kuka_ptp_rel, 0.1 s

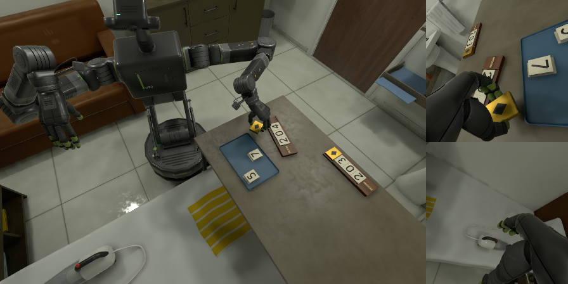R joints 111 54 -46 115 -96 115 -126, 436 -253 309, 0 0 -100, 100 0 0, 96, tips 15 -12 123, 21 106 124, 4 106 125, -13 107 122, -28 104 102. L joints 139 94 -123 135 55 -91 84, 394 426 65, 0 -1 -100, -72 -70 1, 41, tips 14 -18 124, 24 -75 125, 7 -75 125, -9 -40 58, -21 -40 53. Torso joints 160. Base. Camera 918 93 849, -52 12 -84, 23 97 -1

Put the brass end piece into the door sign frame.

R: PTP_REL {A1 0.43, A2 -0.18, A3 0.11, A4 -0.18, A5 0.14, A6 0.32, A7 0.03}
L: PTP_REL {A1 -5.42, A2 6.04, A3 6.98, A4 -1.79, A5 4.49, A6 6.43, A7 -14.06}
L: GRIP(26.5)
SET_torso({t1 -1.7})
